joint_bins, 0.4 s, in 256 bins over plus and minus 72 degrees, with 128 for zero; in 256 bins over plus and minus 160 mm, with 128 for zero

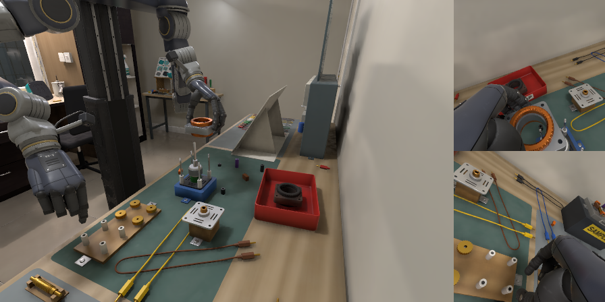R joints 100 72 -126 108 31 -34 44, 380 -367 894, -1 0 -100, 100 -6 -1, 11, tips 15 28 124, 15 65 126, 6 43 74, -10 40 66, -22 39 60. L joints -1 5 -37 120 -12 -84 57, 407 -6 1010, 10 -41 -91, -98 -22 0, 72, tips 15 -5 125, 20 -91 126, 4 -92 125, -13 -92 122, -28 -89 109. Torso joints 685. Base. Camera 855 -502 1202, -53 75 -39, 81 59 2

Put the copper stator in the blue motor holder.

128 128 128 128 128 128 128 28 128 128 128 128 128 128 128 128 128 128 128 128 128 128 128 121 135 125 120 126 127 138 151 127 129 128 128 128 128 128 128 128 128 128 128 128 128 128 128 128 128 128
